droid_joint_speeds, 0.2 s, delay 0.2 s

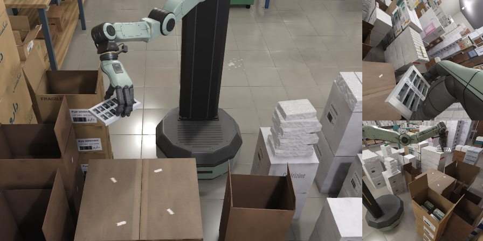R joints 39 70 40 34 -85 -79, 782 -412 1061, 21 -22 -95, 78 63 3, 107, tips 19 -12 148, 27 113 150, 5 114 150, -16 109 145. Torso joints 589. Camera 1915 -251 1961, -76 5 -65, 4 100 3

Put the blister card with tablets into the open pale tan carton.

[0.17, -0.44, 0.81, -0.24, -0.03, 0.38, 0.20, 0.000, 0.000, 0.000, 0.000, 0.000, 0.000, 0.000, 0.000, 0.000, 0.000, 0.000, 0.000, 0.000]
